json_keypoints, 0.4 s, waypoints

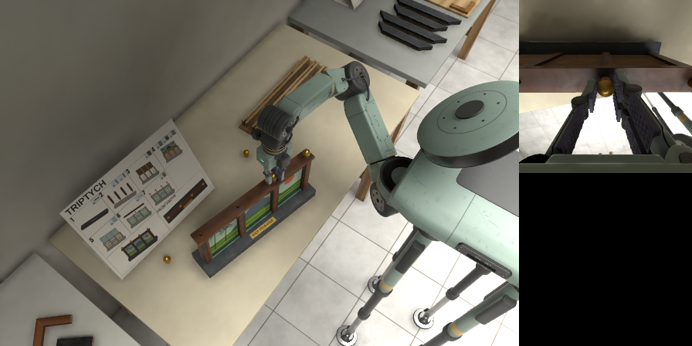R 532 194 244, 0 0 -100, -23 -97 0, 21. Base. Camera 154 764 1360, 32 -42 -85, -80 -60 0
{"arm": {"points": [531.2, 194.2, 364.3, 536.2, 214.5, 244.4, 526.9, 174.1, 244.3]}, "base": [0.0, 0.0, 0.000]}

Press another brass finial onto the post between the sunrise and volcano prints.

{"arm": {"points": [531.8, 193.2, 360.0, 534.8, 209.5, 240.1, 527.3, 178.7, 239.9]}, "base": [-0.2, 0.4, 0.000]}
